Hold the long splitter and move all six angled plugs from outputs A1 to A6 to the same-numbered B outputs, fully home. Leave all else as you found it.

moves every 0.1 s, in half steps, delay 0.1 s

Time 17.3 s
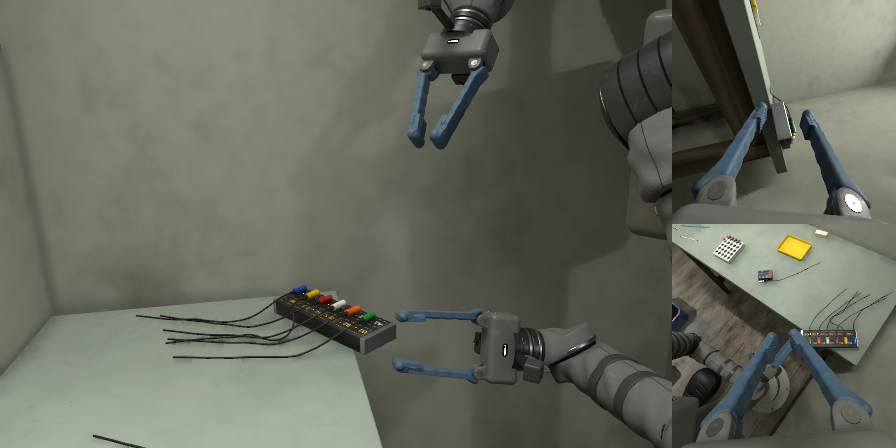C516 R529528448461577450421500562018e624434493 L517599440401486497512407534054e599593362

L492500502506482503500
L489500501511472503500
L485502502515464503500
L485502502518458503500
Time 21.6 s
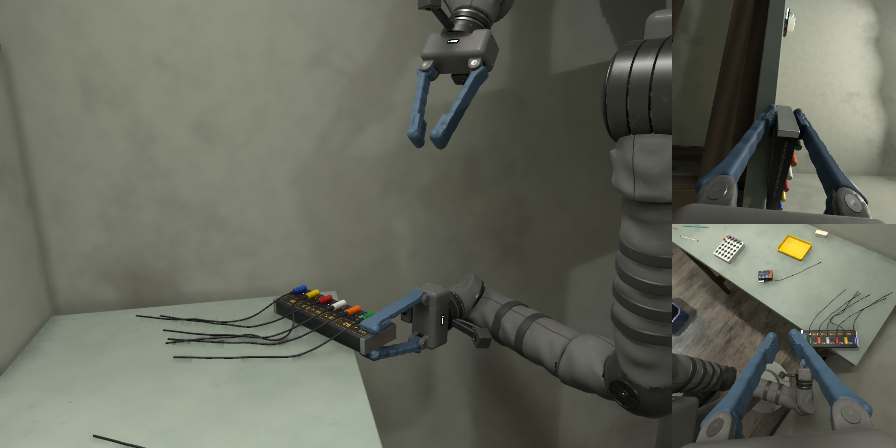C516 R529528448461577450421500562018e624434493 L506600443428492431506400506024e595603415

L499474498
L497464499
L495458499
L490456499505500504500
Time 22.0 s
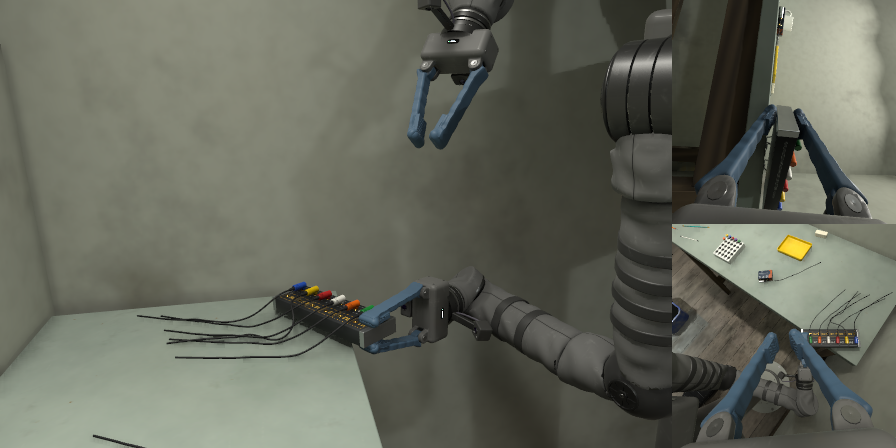C516 R529528448461577450421500562018e624434493 L506597443428492432504400507024e595603415

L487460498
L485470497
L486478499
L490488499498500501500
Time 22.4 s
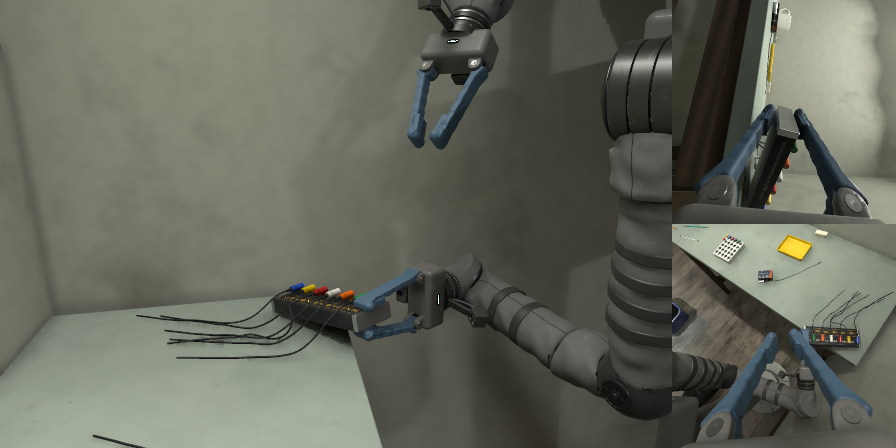C516 R529528448461577450421500562018e624434493 L504591443428493431506400505027e593603415

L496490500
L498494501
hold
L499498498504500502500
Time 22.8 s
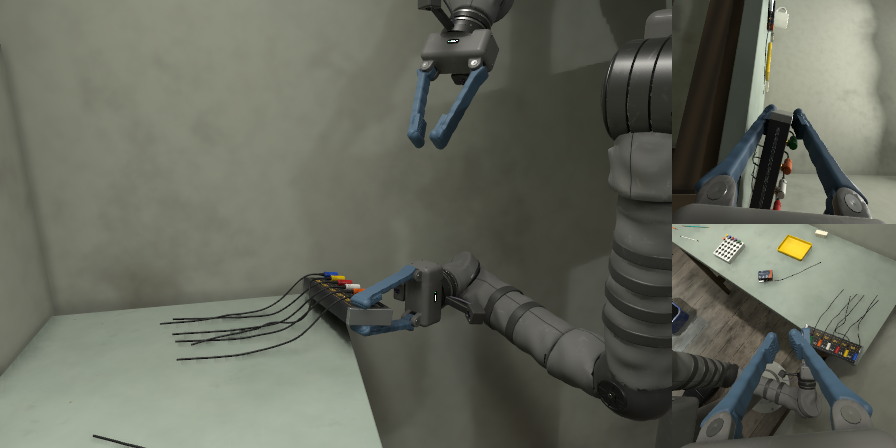C516 R529528448461577450421500562018e624434493 L503590443428491432505400507024e591603415

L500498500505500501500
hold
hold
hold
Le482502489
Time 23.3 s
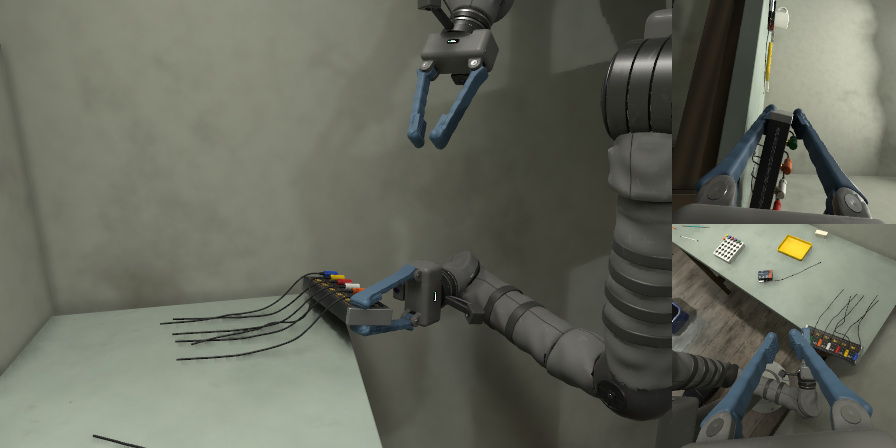C516 R529528448461577450421500562018e624434493 L503590443428492431506400506024e591603415

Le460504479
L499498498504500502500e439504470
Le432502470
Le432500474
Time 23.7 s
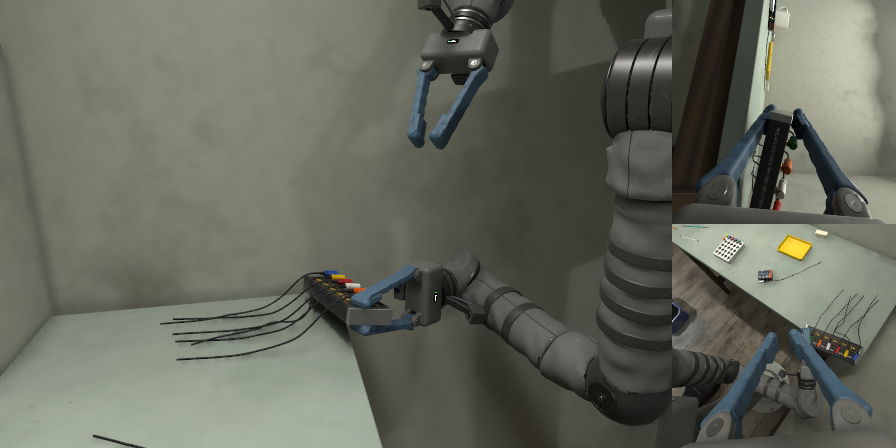C516 R529528448461577450421500562018e624434493 L503590443427492432506400506024e587604412

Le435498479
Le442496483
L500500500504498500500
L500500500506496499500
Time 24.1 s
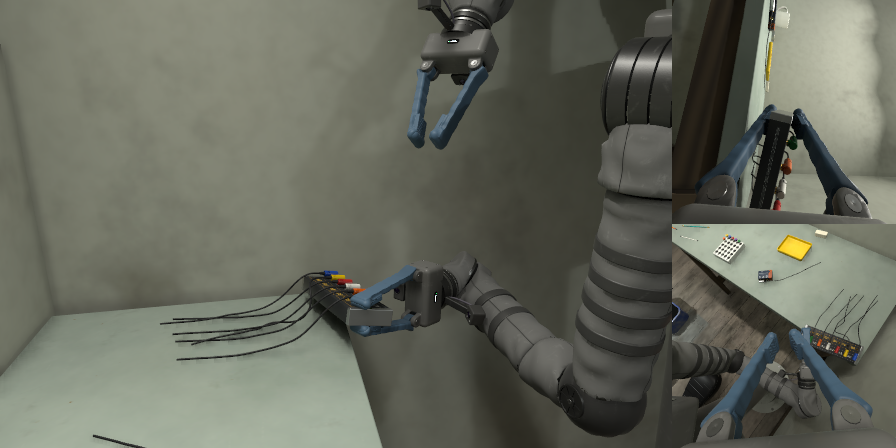C516 R529528448461577450421500562018e624434493 L503590443427492432506400506024e577604408

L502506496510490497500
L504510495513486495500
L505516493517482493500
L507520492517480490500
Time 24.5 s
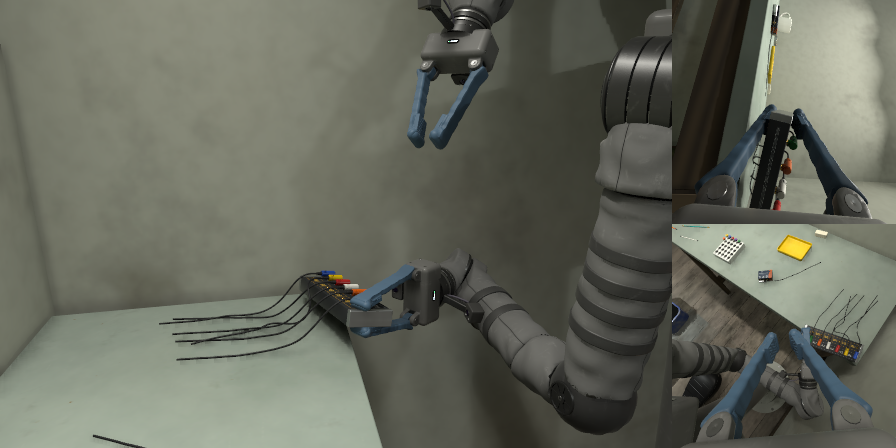C516 R529528448461577450421500562018e624434493 L503591442430495429504400503024e576603410

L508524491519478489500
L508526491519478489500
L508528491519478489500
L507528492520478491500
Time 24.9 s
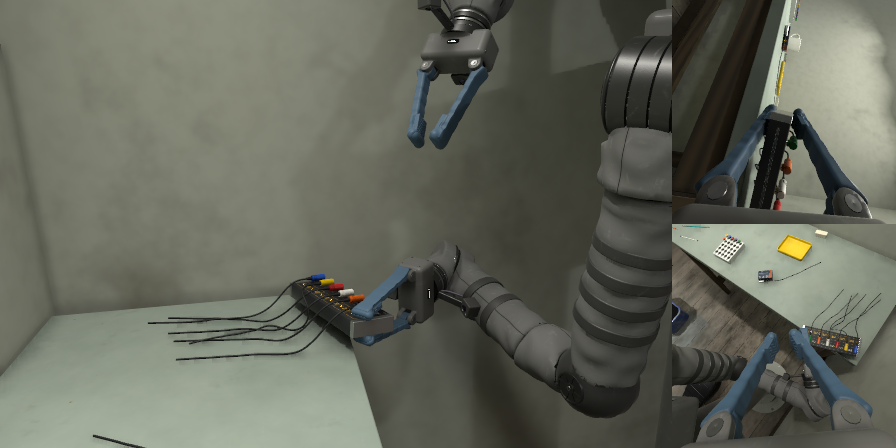C516 R529528448461577450421500562018e624434493 L504594441439505421498400495024e581603418

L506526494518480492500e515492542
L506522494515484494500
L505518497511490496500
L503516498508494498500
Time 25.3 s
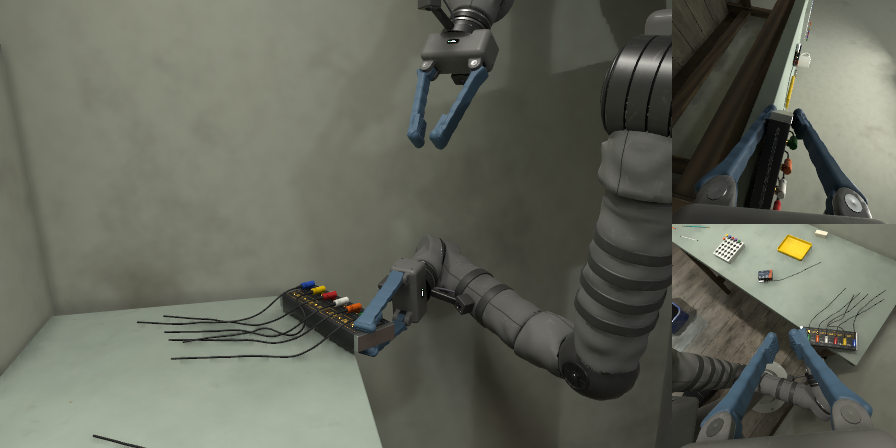C516 R529528448461577450421500562018e624434493 L505598440448515416494401487024e583601425

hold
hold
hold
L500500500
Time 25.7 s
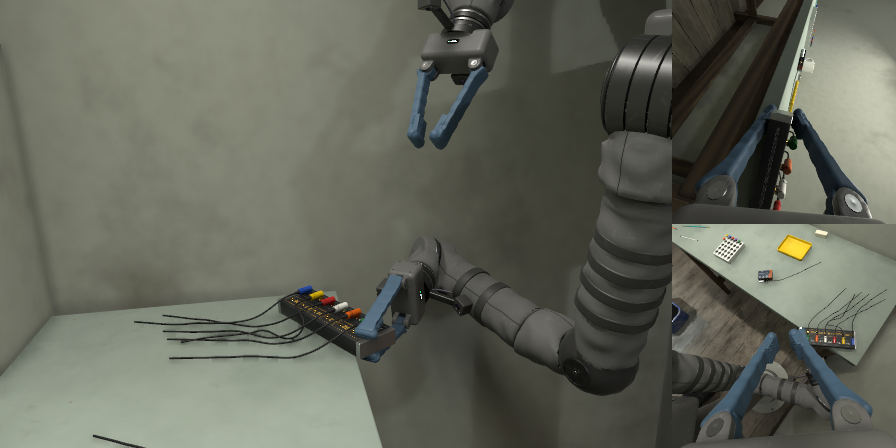C516 R529528448461577450421500562018e624434493 L506600439451517415493402484024e584601426

hold
hold
L500500500500498500519
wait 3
L500502500
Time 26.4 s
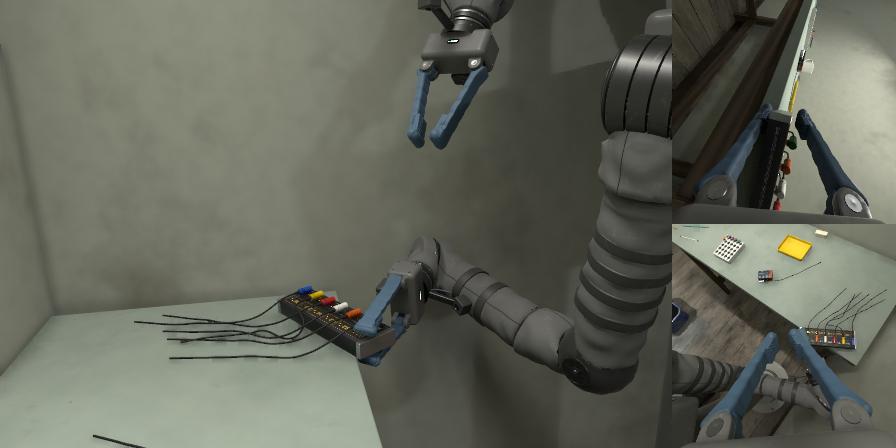C516 R529528448461577450421500562018e624434493 L506600439451517414493401484044e584601427

hold
L500502500500502500500
L500500500498506501500
L500500500498512504500
L497500499494522506500
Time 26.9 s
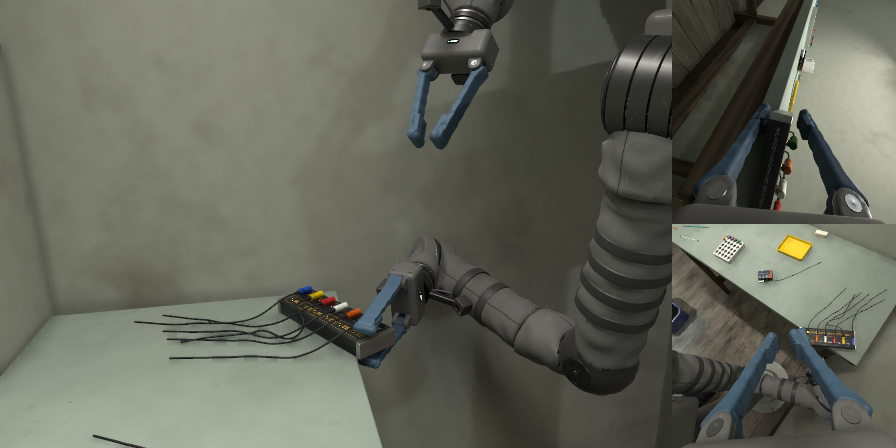C516 R529528448461577450421500562018e624434493 L506601439450517415493401485043e584601426

L496500500492532509500e496514424
L494500501488540511500e495514406
L495498503486544512500e494512397
L495498503486546512500e489508391
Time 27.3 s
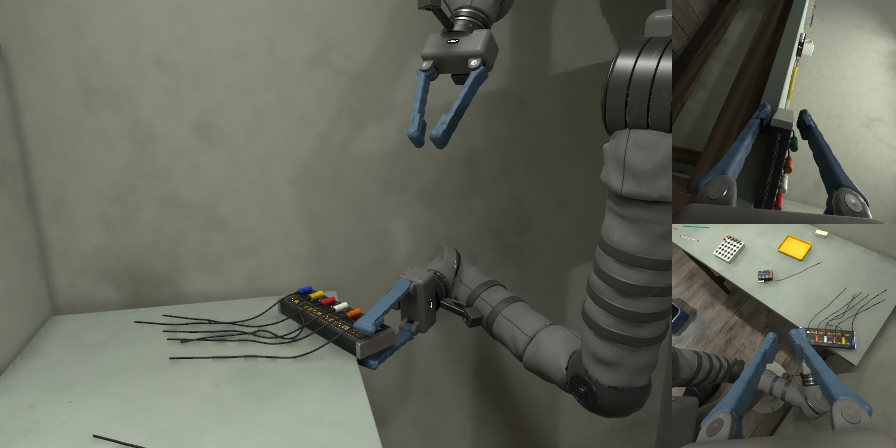C516 R529528448461577450421500562018e624434493 L505600439436511424496401490043e584603417

L496498505485548511500
L498498504486546512500
L498500504485544511500
L499500503489536509500
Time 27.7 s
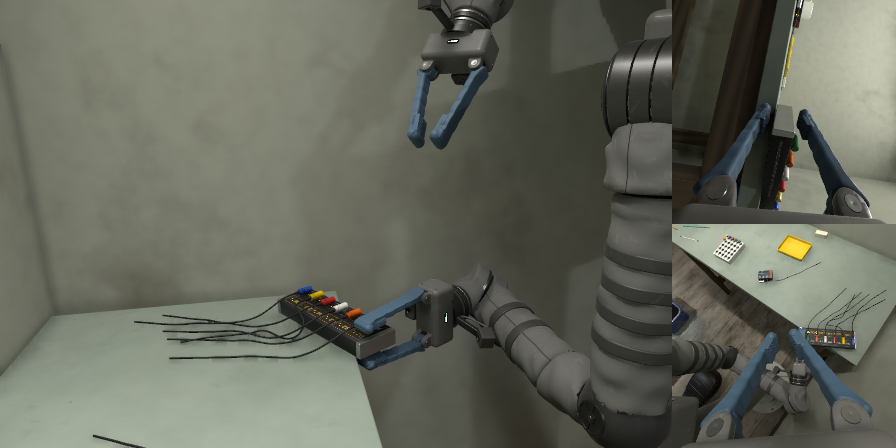C516 R529528448461577449421500562018e624434493 L505600440419501441500400498043e581604400

L499500503492526507500
hold
hold
L500500500498502501500
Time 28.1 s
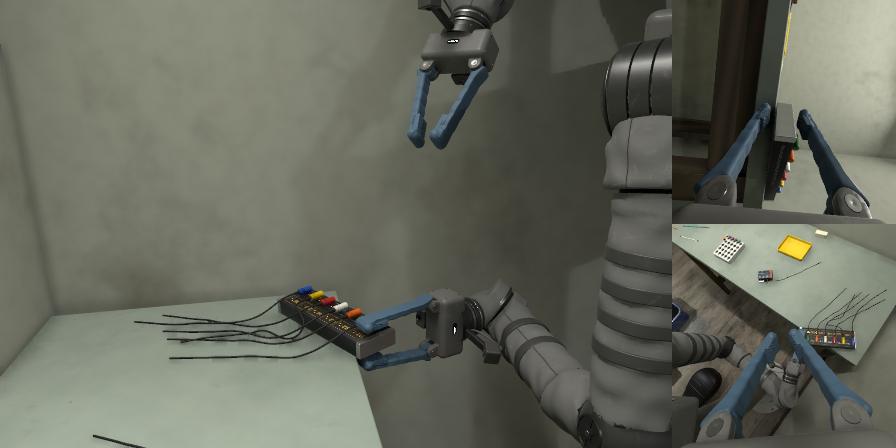C516 R529528448461577450421500562018e624434493 L504600440412496453504400502043e576603389

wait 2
L500500500500500500460
L500500500500500500460
L500500500500500500460
hold
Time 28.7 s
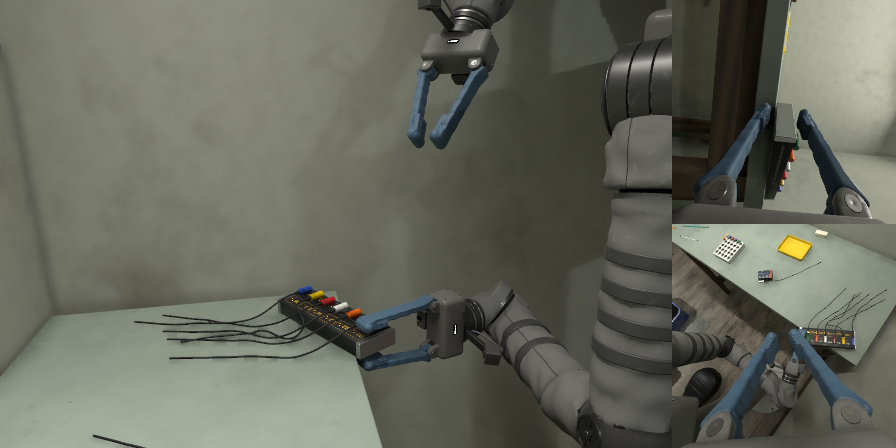C516 R529528448461577450421500562018e624434493 L504600440411495454504400502043e576602388

hold
L500500500500500500470
hold
L500498500
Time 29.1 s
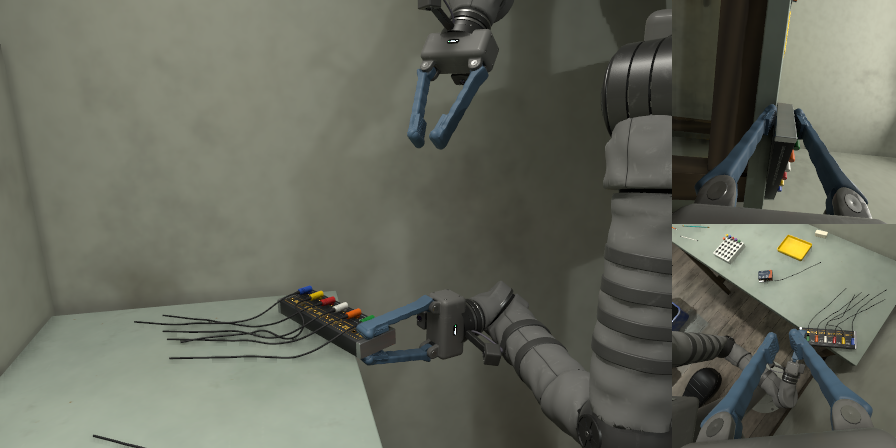C516 R529528448461577450421500562018e624434493 L504600440411495454504400502024e576602388

L500494500
L500488500
L500482500
L499474498
L497466499
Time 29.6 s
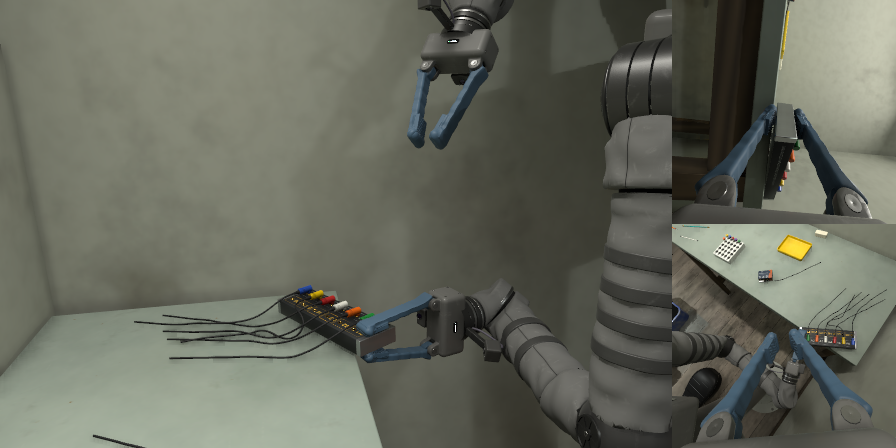C516 R529528448461577450421500562018e624434493 L504599440411496454503400503024e576602388

L493462499
L488460500
L486462499505500504500
L485466497
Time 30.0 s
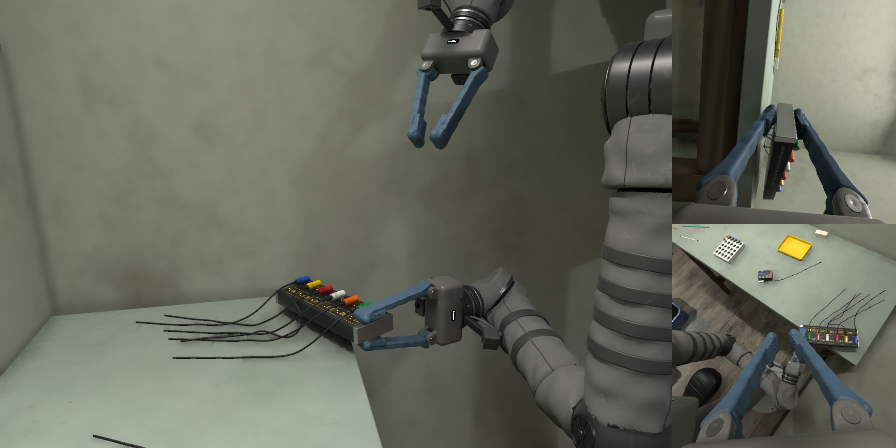C516 R529528448461577450421500562018e624434493 L503594440411496454503400503024e574602388

L486474499
L487482498
hold
hold
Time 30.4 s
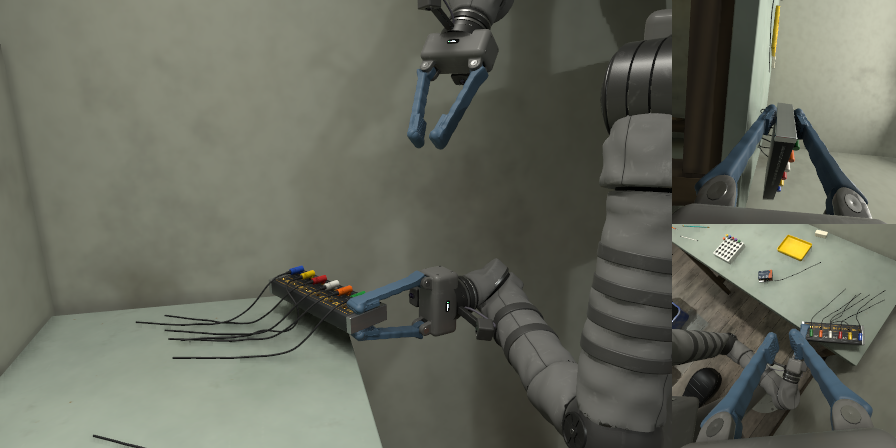C516 R529528448461577450421500562018e624434493 L501590440411496454504400502024e572602388

hold
L500496500504500502500
hold
hold
hold
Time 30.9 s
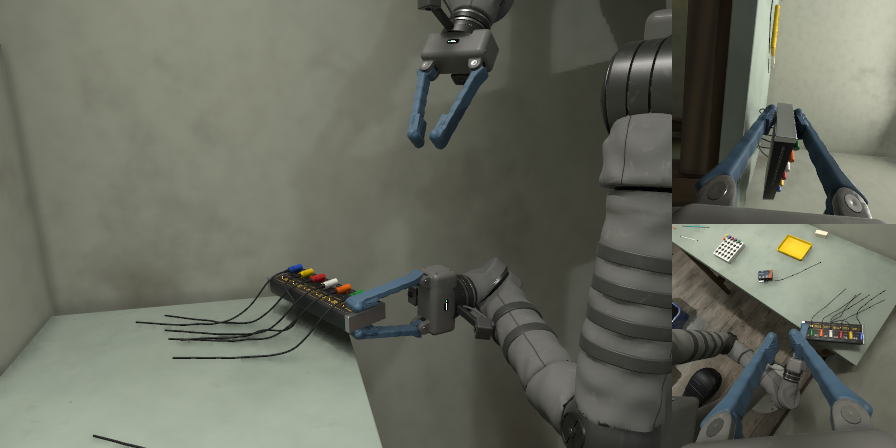C516 R529528448461577450421500562018e624434493 L501589440411496454504400502024e571602388

hold
L498498501504502502500
L497496502504504502500
L492494502502510503500
L486490503501514502500
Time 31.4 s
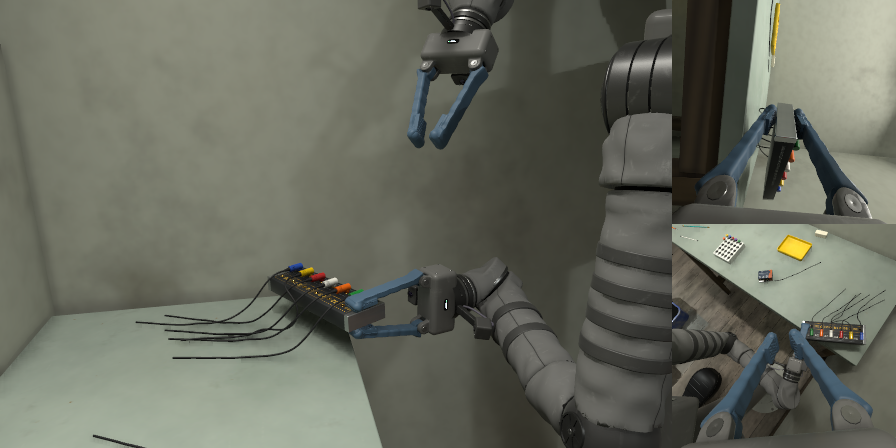C516 R529528448461577450421500562018e624434493 L501589440411496455504400502024e571602388

L480486505501520502500e455482457
L473482506503526501500
L468478509504532502500
L464474509504538502500
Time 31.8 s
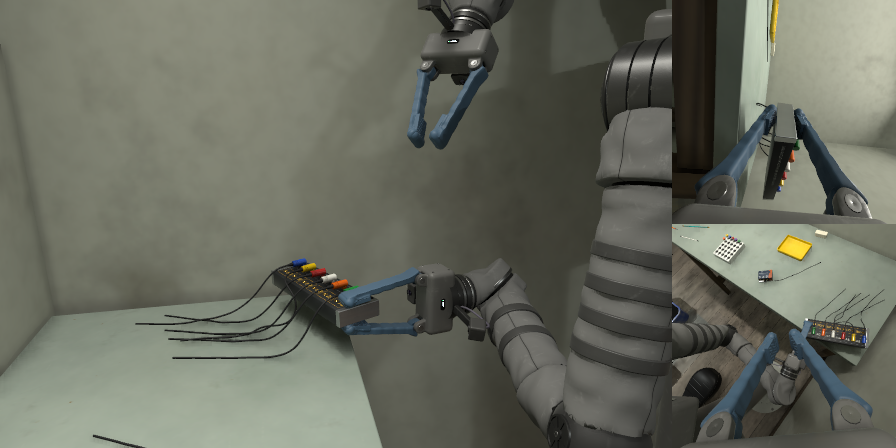C516 R529528448461577450421500562018e624434493 L497587441406496465504400502024e565599382

L460470511504544502500
L457468513504550502500
L458464515504552502500
L459464517504554502500e395388401
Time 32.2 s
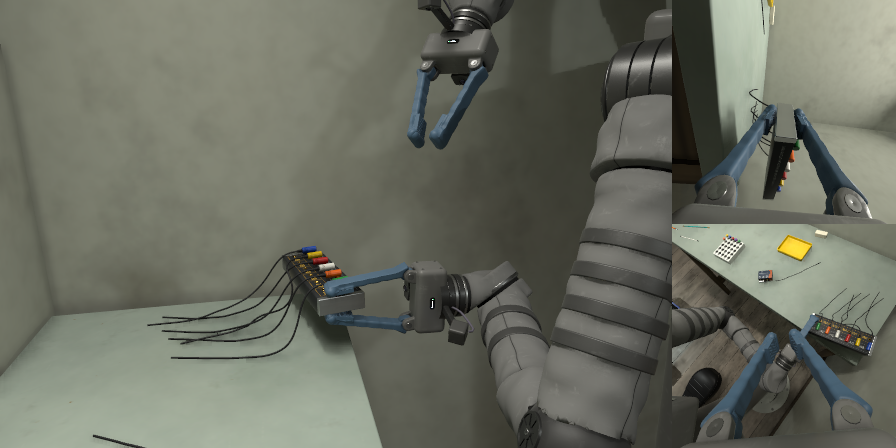C516 R529528448461577450421500562018e624434493 L491583443401495488505400500024e553591369

L461460516503554501500
L462462515503554501500
L464460514503554501500
L467460514503554501500
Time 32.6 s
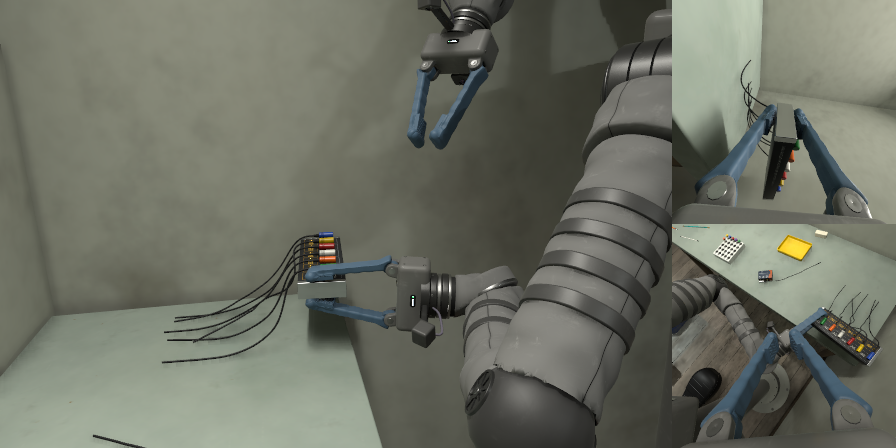C516 R529528448461577450421500562018e624434493 L485578445402494518505400499024e537573354

L472458516503554501500
L477460516502552499500
L479460516502552499500
L481460515502554499500
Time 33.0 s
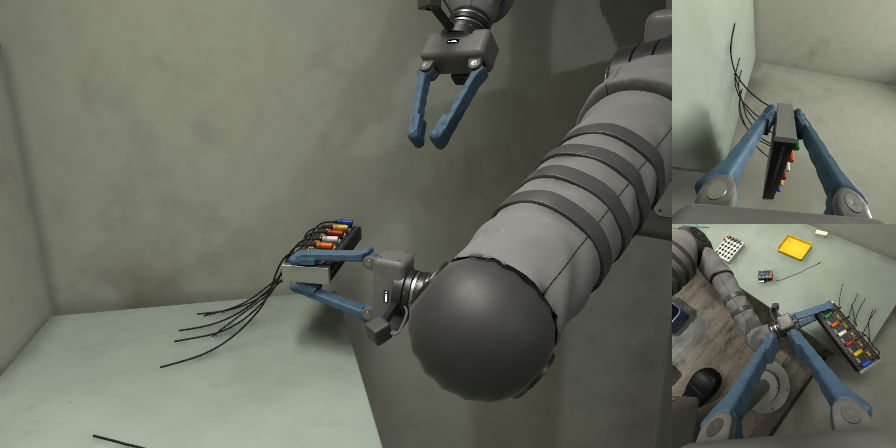C516 R529528448461577450421500562018e624434493 L481572447411493546506400497024e524546344

L485460513501554497500
L489460513501554497500
L495460515501552497500
L497460515502552499500
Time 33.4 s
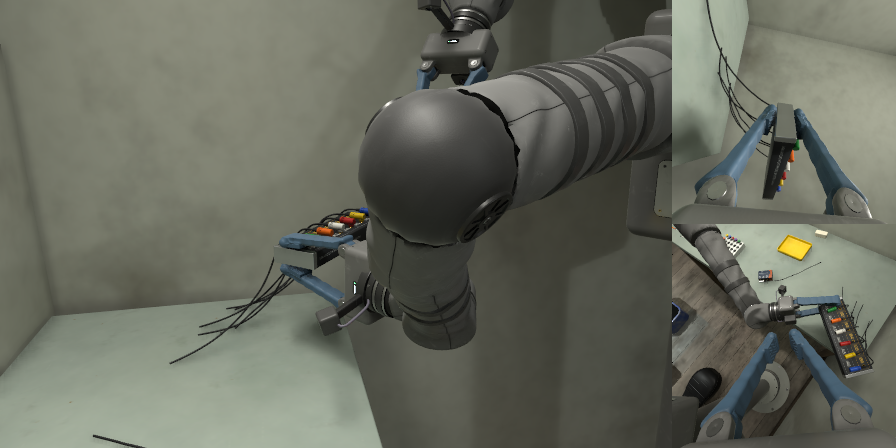C516 R529528448461577450421500562018e624434493 L479566450429493570505400496024e516517343

L502462515502552499500
L504462516502554499500
L511464515499554498500
L515464514499554498500
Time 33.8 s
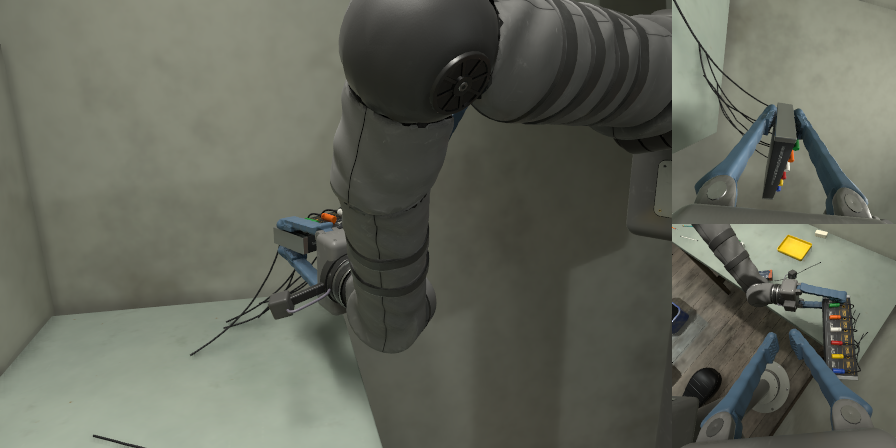C516 R529528448461577450421500562018e624434493 L479560452452493587504400494024e514498347

L522464515499552498500
L527466515501552497500
L532466516501552497500
L537468516500554496500
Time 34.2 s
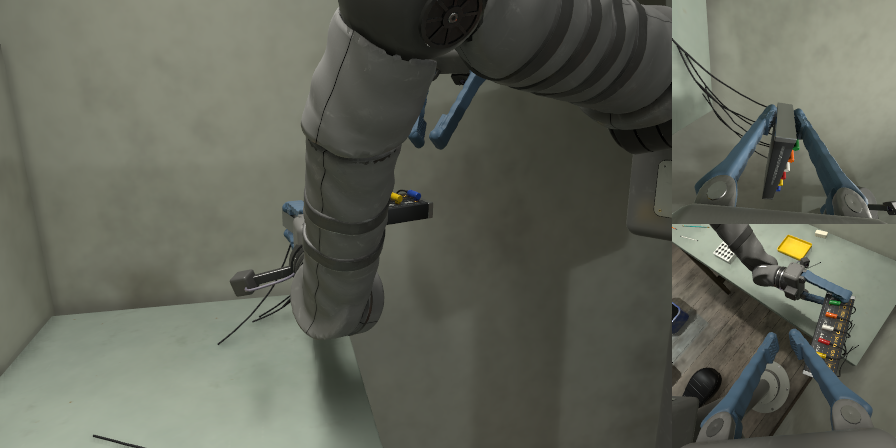C516 R529528448461577450421500562018e624434493 L482555454479493598503400494024e514488351

L543468515499554498500
L548470516499554498500e489478529
L555470515499554498500e486484531
L560472516498554497500e485490530
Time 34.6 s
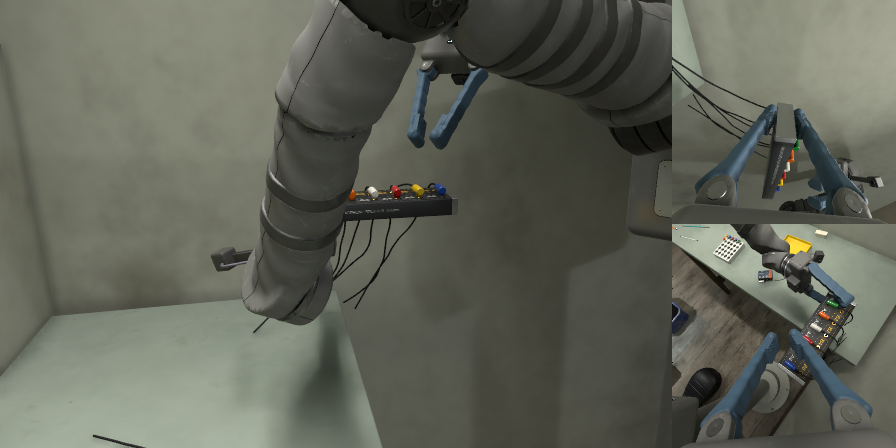C516 R529528448461577450421500562018e624434493 L489550457508494599501400494024e513485354

L567472517498554497500
L574474517499554498500
L582476518501554497500
L586478518501552497500
